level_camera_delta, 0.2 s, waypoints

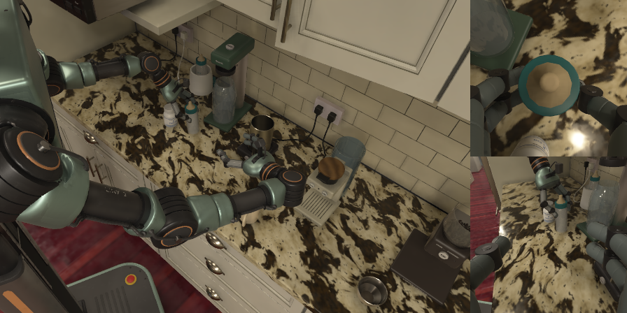R 42 789 727, -57 24 79, 81 0 59, 76, tips 0 -47 145, 12 46 147, -12 46 147. L -110 927 1004, 57 81 -14, -24 1 -97, 37, tips 0 27 145, 12 -26 146, -12 -27 147. Camera 1830, 4 75 66, 100 -5 0

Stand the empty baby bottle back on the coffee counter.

R500499500500500500501t500500500i500501500m500500500 L500510500500500500485t500482494i500513497m500514496
